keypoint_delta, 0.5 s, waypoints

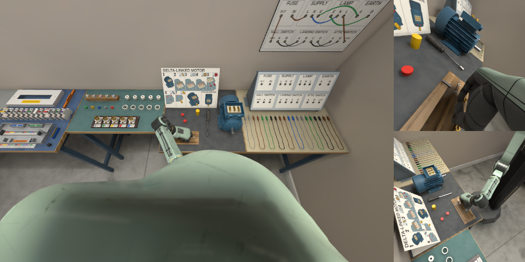R -85 887 428, 0 100 0, 100 0 4, 0, tips 22 43 129, 24 67 131, 8 52 81, -14 50 71. Base. Camera 914, 0 88 48, 100 0 0

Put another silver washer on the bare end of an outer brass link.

R585427536503500488496500509t500503498i500498498m500500501r500500501 B500500500
